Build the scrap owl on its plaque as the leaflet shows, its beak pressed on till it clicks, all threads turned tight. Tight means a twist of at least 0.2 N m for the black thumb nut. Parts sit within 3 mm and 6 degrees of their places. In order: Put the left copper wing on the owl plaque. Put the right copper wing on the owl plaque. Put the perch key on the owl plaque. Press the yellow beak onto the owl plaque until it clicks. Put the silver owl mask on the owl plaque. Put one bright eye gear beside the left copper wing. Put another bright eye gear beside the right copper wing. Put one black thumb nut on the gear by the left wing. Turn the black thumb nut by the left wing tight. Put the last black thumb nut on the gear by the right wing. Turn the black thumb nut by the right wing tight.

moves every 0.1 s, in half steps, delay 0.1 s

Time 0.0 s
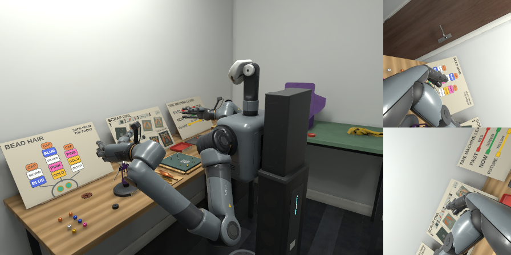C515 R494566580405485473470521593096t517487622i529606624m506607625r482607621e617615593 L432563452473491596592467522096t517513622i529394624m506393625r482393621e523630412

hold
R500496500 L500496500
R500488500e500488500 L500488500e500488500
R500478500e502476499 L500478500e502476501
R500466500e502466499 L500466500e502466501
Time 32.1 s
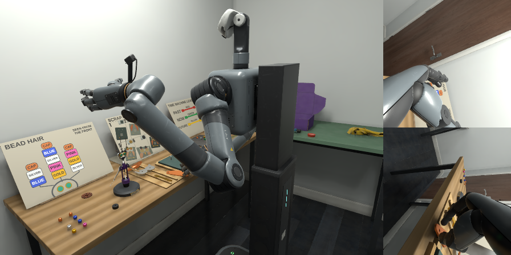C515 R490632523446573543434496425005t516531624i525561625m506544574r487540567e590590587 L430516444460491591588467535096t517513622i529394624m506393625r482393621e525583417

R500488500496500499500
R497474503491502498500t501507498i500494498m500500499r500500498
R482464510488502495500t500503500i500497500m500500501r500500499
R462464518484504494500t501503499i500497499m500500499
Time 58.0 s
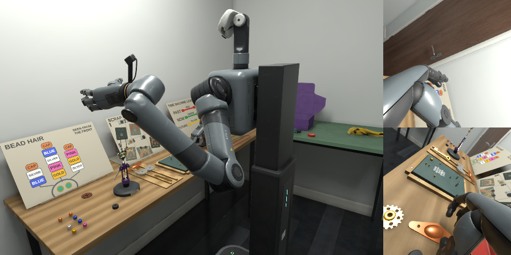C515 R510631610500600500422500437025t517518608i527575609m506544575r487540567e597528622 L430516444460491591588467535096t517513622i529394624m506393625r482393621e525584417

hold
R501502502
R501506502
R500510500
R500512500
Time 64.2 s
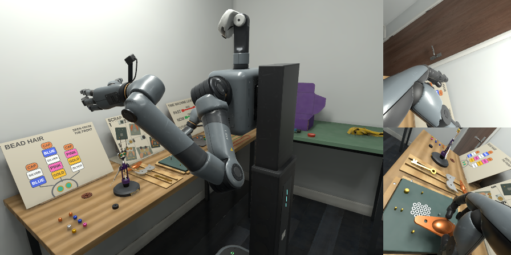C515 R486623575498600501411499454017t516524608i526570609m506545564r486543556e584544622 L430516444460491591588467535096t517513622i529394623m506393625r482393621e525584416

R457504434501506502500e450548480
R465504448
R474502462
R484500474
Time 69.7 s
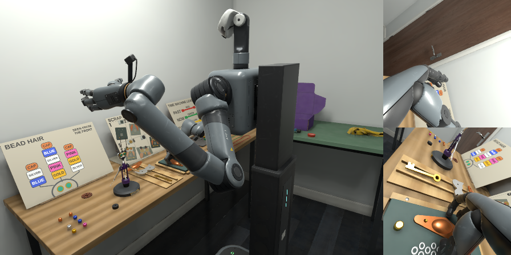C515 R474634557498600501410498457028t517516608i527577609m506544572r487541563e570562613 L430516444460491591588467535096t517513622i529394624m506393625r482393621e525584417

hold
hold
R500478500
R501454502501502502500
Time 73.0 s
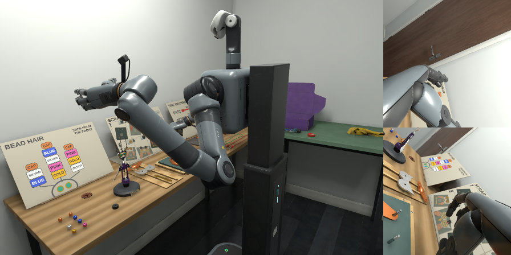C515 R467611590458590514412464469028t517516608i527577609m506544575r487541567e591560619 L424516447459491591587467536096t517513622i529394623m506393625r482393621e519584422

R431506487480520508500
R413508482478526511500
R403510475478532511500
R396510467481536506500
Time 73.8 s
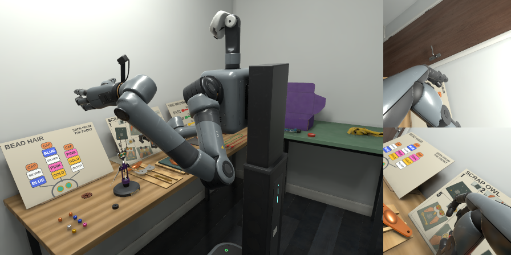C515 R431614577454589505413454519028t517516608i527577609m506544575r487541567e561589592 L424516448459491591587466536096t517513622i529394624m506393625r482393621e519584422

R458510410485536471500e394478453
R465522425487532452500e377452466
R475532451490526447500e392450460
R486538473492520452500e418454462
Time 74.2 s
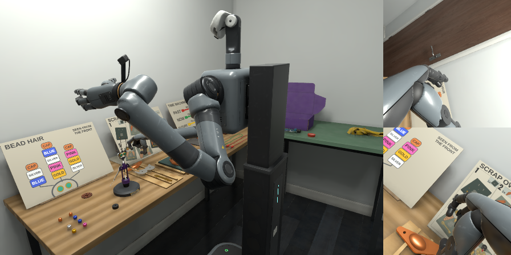C515 R421617558475597504415476546028t517516608i527577609m506544575r487541567e538586579 L424516447459491591587467536096t517513622i529394624m506393625r482393621e519583422

R496540487493510471500e452466485
R501536496e481480506
R503524503e496494507
R501508504500500500500e499500504
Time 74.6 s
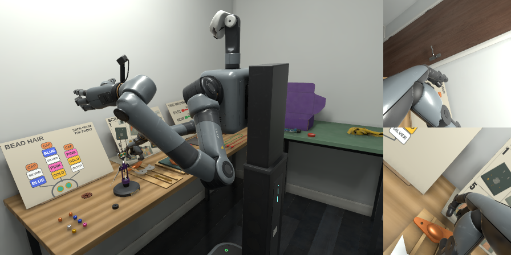C515 R420626553498600501416498555028t517516608i527577609m506544575r487541567e526579575 L423517447459491591587466536096t517513622i529394623m506393625r482393621e519583422

hold
hold
hold
hold
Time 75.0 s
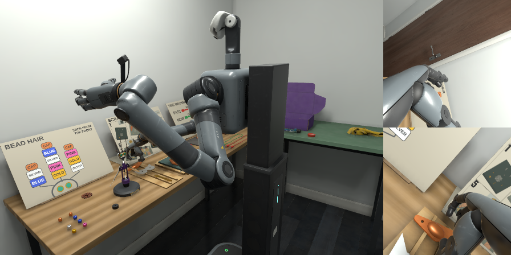C515 R420627554499600501416498555028t517516608i527577609m506544575r487541567e526579575 L423517447459491591587466536096t517513622i529394623m506393625r482393621e519584422

hold
hold
hold
R500508500
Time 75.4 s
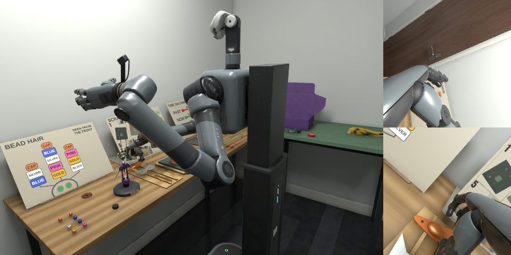C515 R420627554498600501416498555028t517516608i527577609m506544575r487541567e526579575 L424516448459491591587467536096t517513622i529394623m506393625r482393621e519584422

R499520502e497494505
R499528502e495490510
R499532504e495494506
R499530502
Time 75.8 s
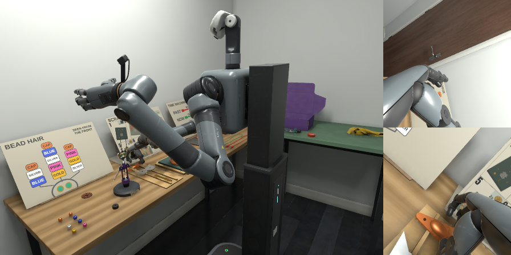C515 R420632554499600501416498555028t517516608i527577609m506544575r487541567e525578576 L424516448459491591587467536096t517513622i529394623m506393625r482393621e519584422

R501524502
R502516499
R500510500e497494505
hold
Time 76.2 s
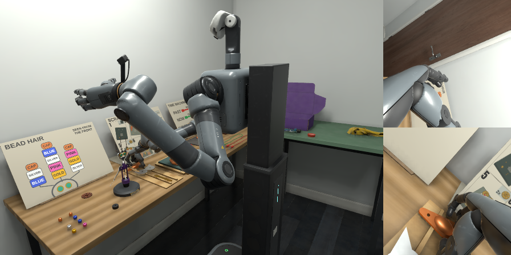C515 R420637554499600501416498555028t517516608i527577609m506544575r487541567e525578575 L424516447459491591587466536096t517513622i529394623m506393625r482393621e519584422

hold
R500500500
Rt500505500i499495500
hold
Ri499495500
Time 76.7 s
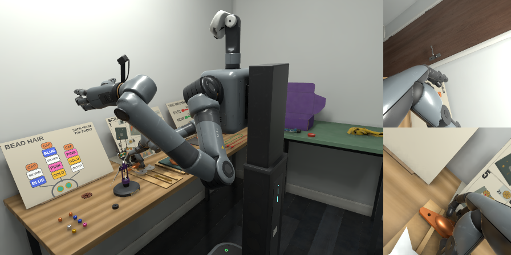C515 R420637554499600501416498555027t517516608i527576609m506544575r487541567e525577576 L424516448459491591587466536096t517513622i529394624m506393625r482393621e519584422

Rt500503500i499495500
Rt500501500i499495500
Ri500497498m500500499r500500499
Rt501504498i500495497m500500497r500500497
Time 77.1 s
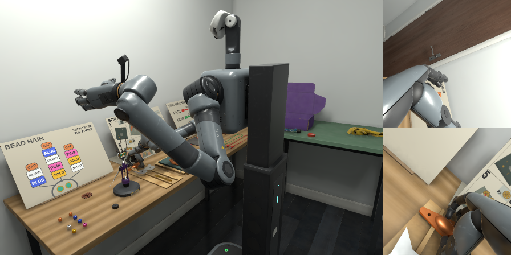C515 R420637554499600501416498555020t517520608i526570610m506544575r487541567e525577576 L424516448459491591587467536096t517513622i529394623m506393625r482393621e519584422

Rt501508497i499493496
Rm500500497r500500497
Rt501509498i499491498m500500497r500500497
Rm500500497
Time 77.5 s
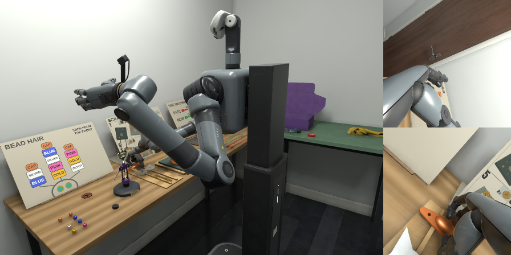C515 R420637554499600501416498555018t517522607i526569608m506544572r487541563e525577576 L424516448459491591587467536096t517513622i529394624m506393625r482393621e519584422

Rm500500497r500500497
Rm500500497r500500497
R501490502
R501470502i499491497m500500497r500501497
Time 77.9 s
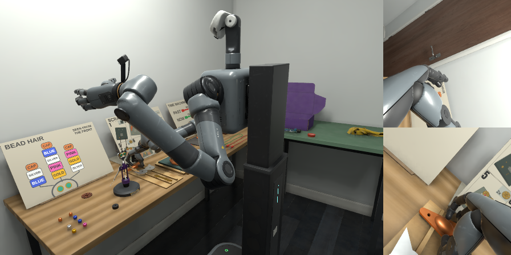C515 R420637554498600501416498555018t517522608i526569609m506544568r487541560e525577576 L424516447459491591587467536096t517513622i529394623m506393625r482393621e519584422

R508448506500492500500t501507498i499492497m500500497
R522436516500478500500t501503499i500495498m500501498
R538444530499464498500t501502499i500497499m500500501r500500501e543496579
R553460545499452498500m500500503r500500503e559492593
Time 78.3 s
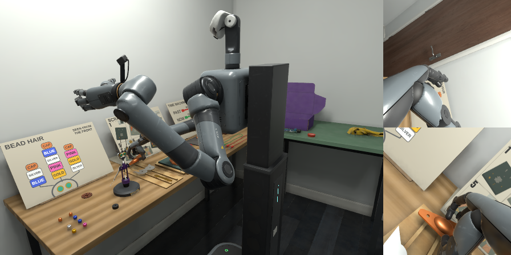C515 R423625557498600501411498545018t517522608i526569609m506544565r487542557e528577583 L423517447459491591587466536096t517513622i529394623m506393625r482393621e519584422

R564478552498446499500e575488594
R569492554498444499500e579480589
R572498551499444498500e577470583
R575500548499444498500i500496498m500500502r500499501
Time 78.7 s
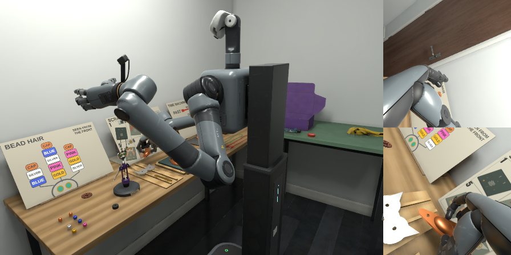C515 R437621568498600500400498506018t517522608i526569609m506544568r487542560e543574603 L424516448459491591587467536096t517513622i529394623m506393625r482393621e519583422

R577502541498444499500
R581504534498444499500
R585504525497444497500
R586504514497444497500
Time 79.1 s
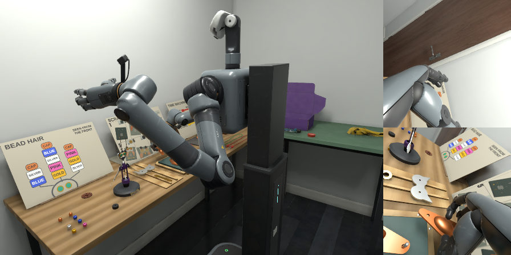C515 R455622576498600500407498464018t517522608i526569609m506544570r487541561e559565618 L424516448459491591587467536096t517513622i529394623m506393625r482393621e519584422

R587506503498444499500
R587508497498444499500
R584508493498446499500
R574506494498452499500
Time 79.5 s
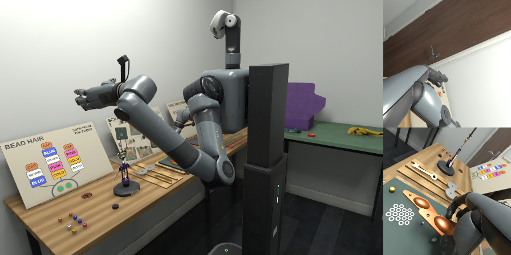C515 R474623576499600499430498429018t517522608i526570609m506544570r487541561e569552625 L424516448459491591587467536096t517513622i529394624m506393625r482393621e519584422

R563506495499466498500
R553506496499484498500
R539504497
hold
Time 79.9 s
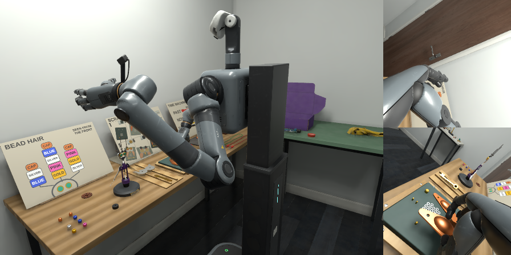C515 R487624575499600499446498416018t517522608i526570609m506544570r487541561e576547627 L424516448459491591587467536096t517513622i529394623m506393625r482393621e519584422

R504500499
hold
hold
R499508502498498492500
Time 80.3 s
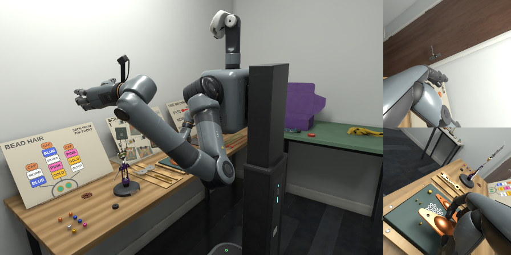C515 R488625575499600498446498416018t517522608i526570609m506544570r487541561e578547627 L424517448459491591587466536096t517513622i529394623m506393625r482393621e519584422

R497516503495496485500
R496514501
R498510501
hold
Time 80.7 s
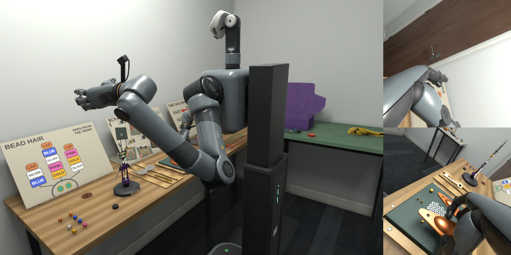C515 R488627575506600496447500415018t517522608i526570609m506544570r487541561e574548627 L423517448459491591587466536096t517513622i529394623m506393625r482393621e519584422

hold
hold
hold
hold
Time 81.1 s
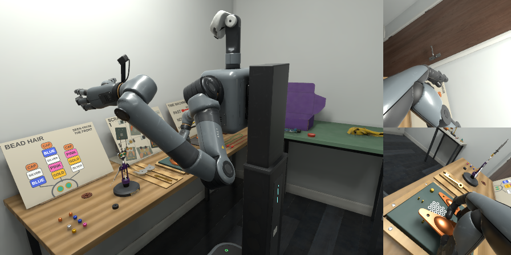C515 R488628575506600496447500415018t517522608i526570609m506544570r487541561e574549627 L424516448459491591587467536096t517513622i529394623m506393625r482393621e519584422

hold
R501500502501500498500
R502504501
R500506500
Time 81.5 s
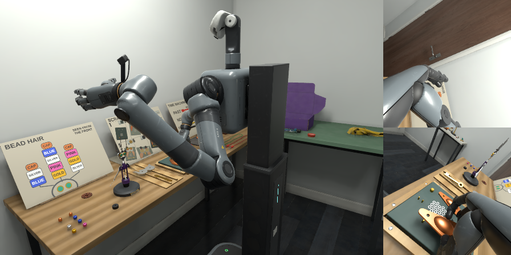C515 R488628576507600497447501415018t517522608i526570609m506544570r487541561e574548627 L424516448459491591587467536096t517513622i529394623m506393625r482393621e519584422

R500508500
R500508500
R500508500
R500510500
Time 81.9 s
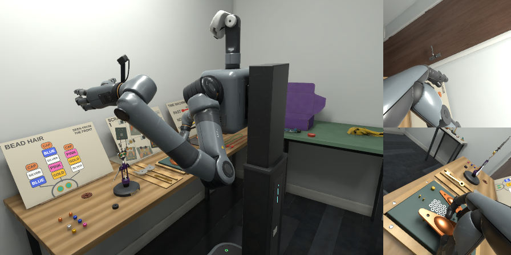C515 R488630576507600497447501415018t517522608i526570609m506544570r487541561e573549626 L424516448459491591587467536096t517513622i529394623m506393625r482393621e519584422

R502510499
R502510499
R500510500
R500510500
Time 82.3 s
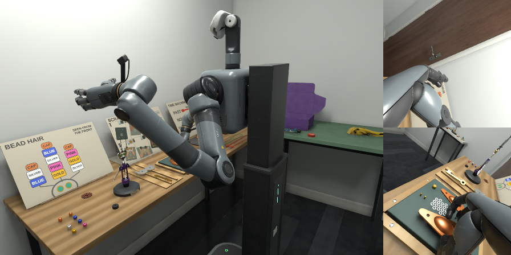C515 R488632576507600497447501415018t517522608i526570609m506544570r487541561e573550626 L424516448459491591587467536096t517513622i529394623m506393625r482393621e519584422

R500510500
R500508500
R500508500
R500508500
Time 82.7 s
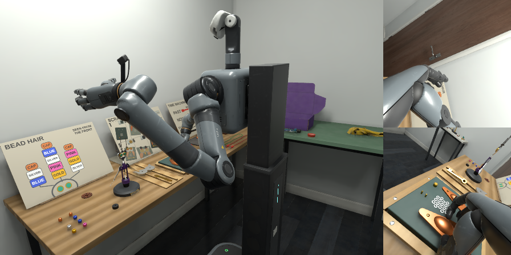C515 R488634576507600497447501415018t517522608i526570609m506544570r487541561e573552626 L424516448459491591587467536096t517513622i529394624m506393625r482393621e519584422

R500506500
hold
hold
Ri500497499
Rt500501500i500499500
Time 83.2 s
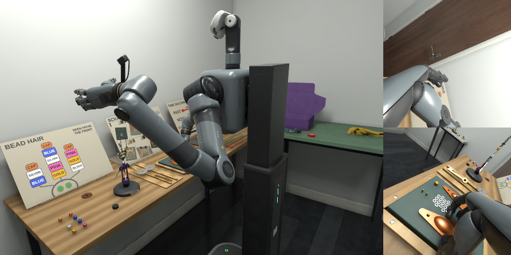C515 R488635576507600497447501415018t517522608i526570609m506544570r487541561e573552625 L424516448459491591587467536096t517513622i529394624m506393625r482393621e519584422

Rt500499500i500501500
Rt500498500
Rt500498500i500502500
Rt500497500i500503500
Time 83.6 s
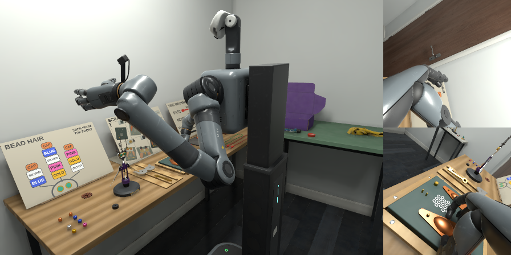C515 R488635576507600497447501415019t517521608i526570609m506544570r487541561e573552625 L424516448459491591587467536096t517513622i529394623m506393625r482393621e519584422

Rt500494500i501507500m500500501r500500501
Rt500495500m500500503r500500503
Rt500497500m500500504r500500504
Rm500500504r500500504
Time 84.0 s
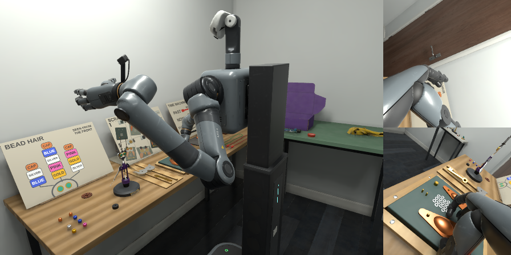C515 R488635576507600497447501415027t517516608i527576609m506544571r487541562e573552625 L424516448459491591587467536096t517513622i529394623m506393625r482393621e519584422

Ri500501500
Ri500501500r500500502
hold
hold
R500476500
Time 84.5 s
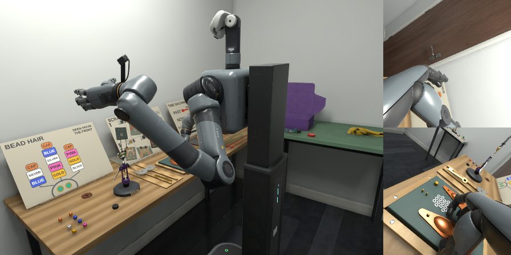C515 R488635576507600497447501415029t517515608i527578609m506544574r487540566e573552625 L424516448459491591587467536096t517513622i529394624m506393625r482393621e519584422

R499450496499502504500e512470511
R496430487501506525500i500499500
R493422471500510542500t501503500i500497500
R480434439500514542500t500508500i499492500
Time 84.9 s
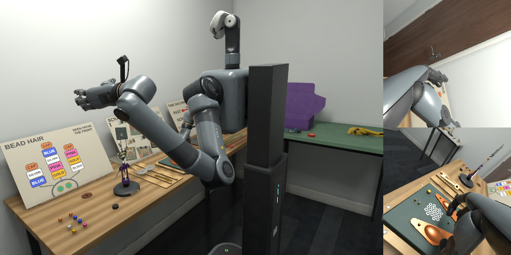C515 R487623574495600497445495417029t517515608i527578609m506544574r487540567e577547627 L423517448459491591587466536096t517513622i529394623m506393625r482393621e519584422

R464456409500516534500t500512500i499488500
R450478390498516520500t500511500i499489500
R445494387496516507500i499495500
R443500388497516503500t500498500
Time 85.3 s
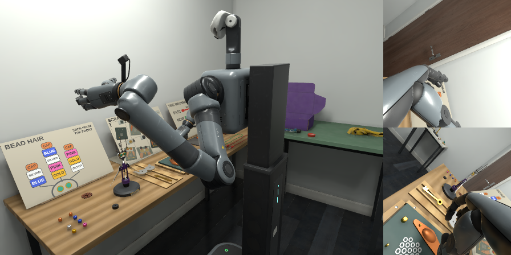C515 R478615554475597498438482424011t517527608i526566609m506544574r487540567e580558623 L424516448459491591587467536096t517513622i529394624m506393625r482393621e519584422

R446502389496516499500t500496499i500497499m500500499r500500499
R447506388489516493500t500497500i500498500m500500501r500499500
R449514392484514488500t500503500
R456534415476510484500t500504500m500500501r500500501
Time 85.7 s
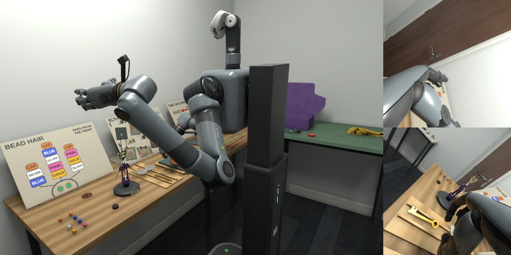C515 R466615530479598495428481433012t517525608i525563609m506544575r487540566e565579607 L424516448459491591587467536096t517513622i529394624m506393625r482393621e519584422

R467554441472508483500t500502499i500498499
R484558469480506489500t501504498i500495498m500500497r500501498
R497550490493502496500t500499500i500499500m500500499r500500499
R502530499t500501501i500502501m500499500r500499500
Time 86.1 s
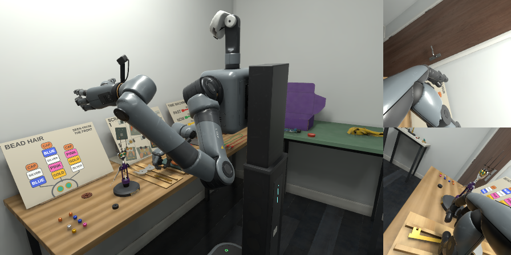C515 R461626519488597481423478440007t518529607i525561608m506544574r487541566e557586596 L423517448459491591587466536096t517513622i529394623m506393625r482393621e519584422

Rm500500502r500500501
R499502498m500500501r500500501
hold
hold
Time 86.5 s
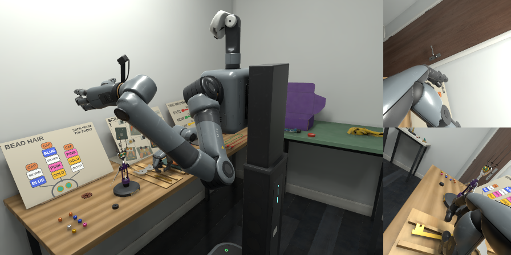C515 R461628519488597481423478440008t517529608i525563609m506544575r487540567e557587595 L424517447459491591587466536096t517513622i529394623m506393625r482393621e519584422

hold
R501502502
R501506502
R501510504
R501510504
R499510504
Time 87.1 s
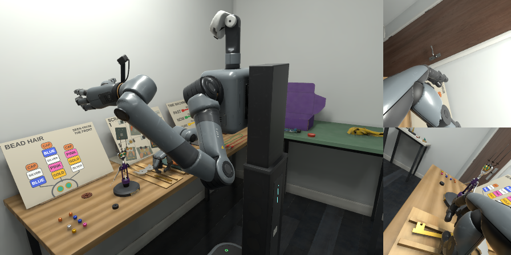C515 R461630519488597480423478440008t518529608i525563609m506544575r487540567e558587595 L424516448459491591587466536096t517513622i529394624m506393625r482393621e519584422

R499512504
R501512502498500501500
R501510502
R500510500
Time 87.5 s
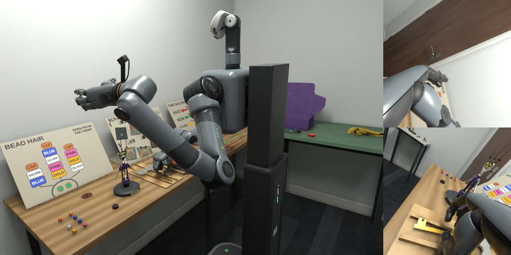C515 R461632520488597480423478440008t517529608i525563609m506544575r487540567e558587595 L424516448459491591587466536096t517513622i529394623m506393625r482393621e519584422

R500512500
R500512500
R498510501
R499508498
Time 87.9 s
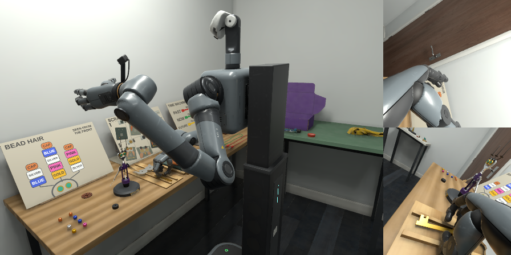C515 R461635520488597480423478440008t517529608i525563609m506544575r487540567e558587594 L424516448459491591587467536096t517513622i529394624m506393625r482393621e519584422

R499506498
R500500500
Rt500499500
hold
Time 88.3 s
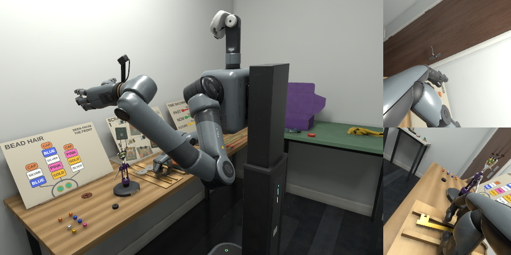C515 R460635520488597480423478440008t517529608i525563609m506544575r487540567e558587594 L424516448459491591587467536096t517513622i529394623m506393625r482393621e519584422

hold
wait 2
Rt500503500i500496500
R500502500t500505500i500495500
hold
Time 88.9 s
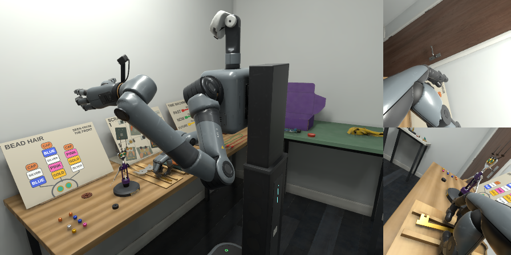C515 R460635520487597480423478440006t517530607i525562609m506544575r487540567e558588594 L424516448459491591587467536096t517513622i529394624m506393625r482393621e519584422

R500502500i500495500
R500502500t500502500i500495500
R500502500i500495500
Rt500503500i500495500
